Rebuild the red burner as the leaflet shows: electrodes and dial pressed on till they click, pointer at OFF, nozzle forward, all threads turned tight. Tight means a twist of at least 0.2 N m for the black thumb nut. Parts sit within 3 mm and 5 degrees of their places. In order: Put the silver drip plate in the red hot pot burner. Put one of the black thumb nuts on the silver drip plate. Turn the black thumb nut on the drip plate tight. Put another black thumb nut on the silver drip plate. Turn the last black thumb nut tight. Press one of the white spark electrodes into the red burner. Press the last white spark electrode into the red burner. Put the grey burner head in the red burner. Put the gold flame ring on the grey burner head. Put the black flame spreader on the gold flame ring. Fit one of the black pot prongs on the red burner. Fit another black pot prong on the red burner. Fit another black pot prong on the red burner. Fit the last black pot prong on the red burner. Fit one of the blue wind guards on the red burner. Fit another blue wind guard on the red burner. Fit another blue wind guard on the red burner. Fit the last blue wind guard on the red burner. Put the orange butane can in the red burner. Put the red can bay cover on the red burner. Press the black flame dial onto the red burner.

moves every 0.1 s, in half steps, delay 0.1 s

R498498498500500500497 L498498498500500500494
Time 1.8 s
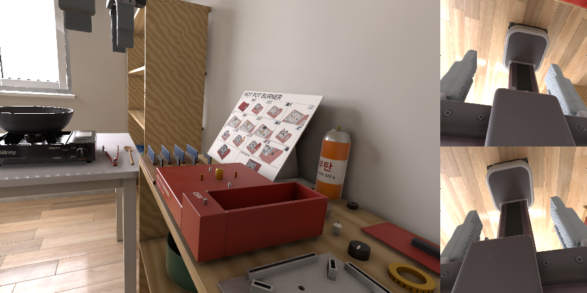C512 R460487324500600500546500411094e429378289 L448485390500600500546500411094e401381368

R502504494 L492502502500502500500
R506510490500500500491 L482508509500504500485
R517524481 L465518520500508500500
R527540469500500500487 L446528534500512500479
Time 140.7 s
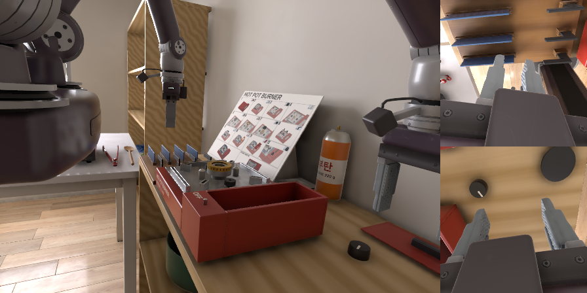C512 R570543328504600503541501409072e510445320 L463533449500600500515500401026e437416425

R569534433500526496500
R546552454498518496500
R523556475498510496500
R508544490
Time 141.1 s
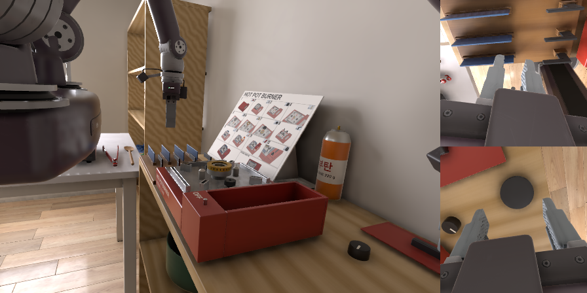C512 R583552315505600502525501403075e519459312 L463533449500600500515500401026e437416425

R502526498
hold
hold
R498500500500500500500
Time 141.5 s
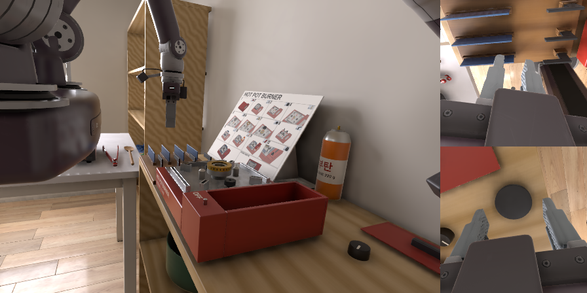C512 R584557315506600502525500403075e521464312 L463533449500600500515500401026e437416425

hold
R498498500
R498504500
R498516500
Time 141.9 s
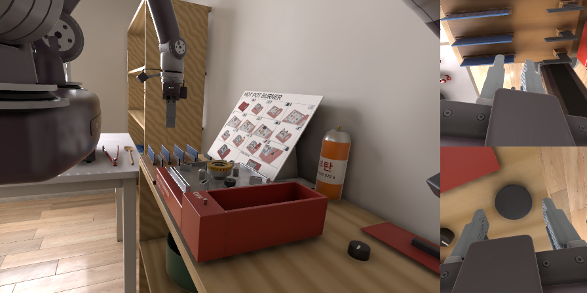C512 R584558315506600502525500403075e521464312 L463533449500600500515500401026e437416425

R498528500
R498534500
R498532500
R498520500
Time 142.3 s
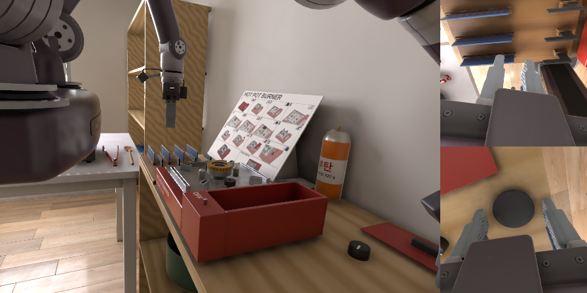C512 R584564315506600502525500403075e522469312 L463533449500600500515500401026e437416425

R498508500500500498460
R498500500500500500460
R498498500500500500460
R498498500500500500490
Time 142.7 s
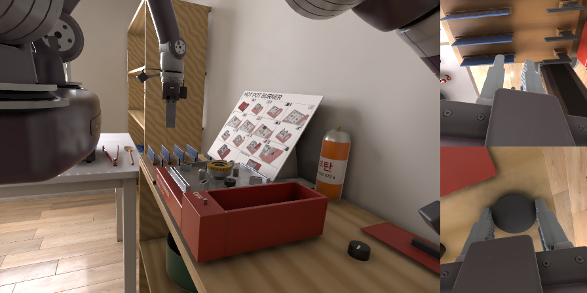C512 R584566315506600502525500403056e522471312 L463533449500600500515500401026e437416425

R498490500500500500490
R498480500500500500490
R494460502
R490436508500498500500
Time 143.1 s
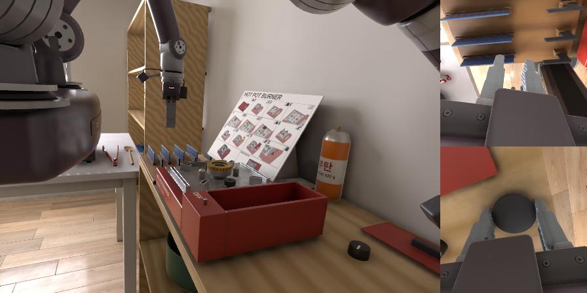C512 R584564315506600502525500403056e522470312 L463533449500600500515500401026e437416425

R475426521500492500500
R456432540500486500500
R437446559500482500500
R423462573500478502500
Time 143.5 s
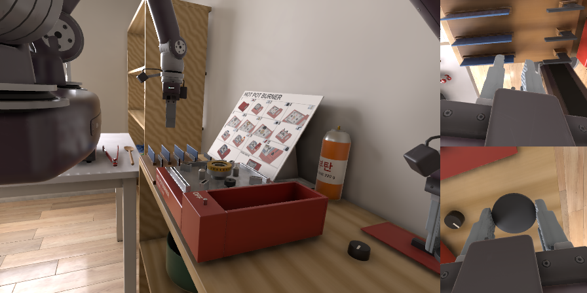C512 R578550321507600502532500405056e517455314 L463533449500600500515500401026e437416425

R416474578500474502500
R414478578500474502500
R414480578502474502500
R414480578502474502500
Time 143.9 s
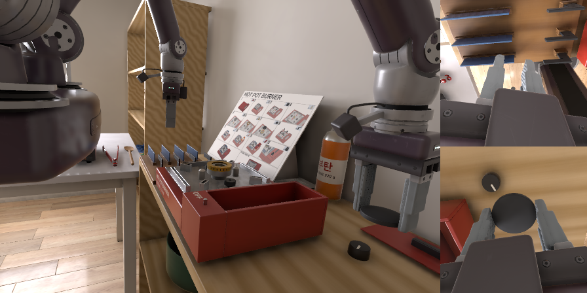C512 R560544338507600503549499413056e507442323 L463533449500600500515500401026e437416425

R414478580500474502500
R414478580500474502500
R414480578502474502500
R414480578502474502500
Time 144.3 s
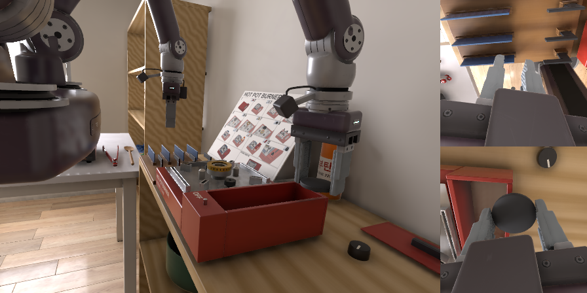C512 R542540355506600504565499424056e496434331 L463533450500600500515500401026e438416425

R414478578500474502500
R414478578500476502500
R414480580502474502500
R414480580502474502500
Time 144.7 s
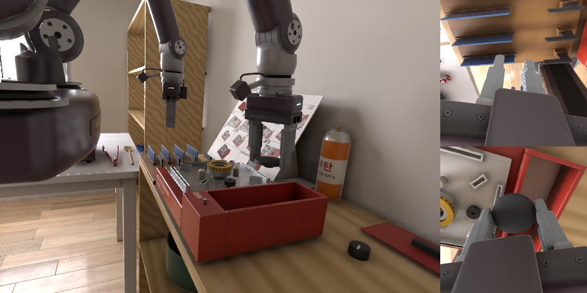C512 R524536373505600504578499437056e485428339 L463533450500600500515500401026e438416425

R416482576502476502500
R421484570502476502500
R435500557502480502500
R456524540502486502500
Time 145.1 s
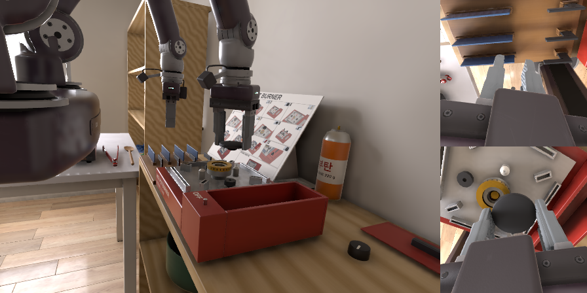C512 R507533389504600505588499452056e475426346 L463533450500600500515500401026e438416425

R475536521
R490534506
R496522500
hold
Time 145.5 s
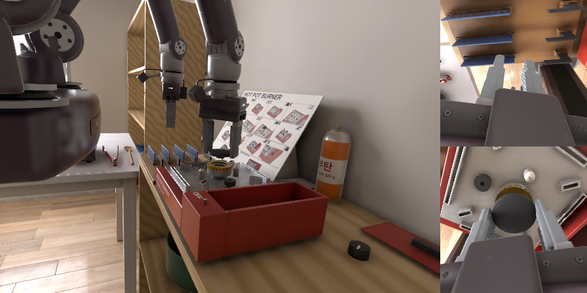C512 R502540393503600506590500456056e474430351 L463533450500600500515500401026e438416425

hold
R498498498500498500500
hold
R500498498
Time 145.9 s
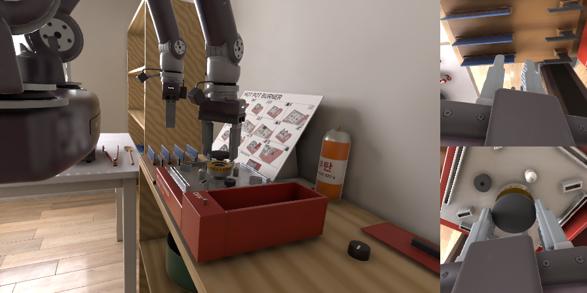C512 R502540393503600506590500457056e475431351 L463533450500600500515500401026e437416425

R500500496
R500506496
R500512498
R500514498
R500510498
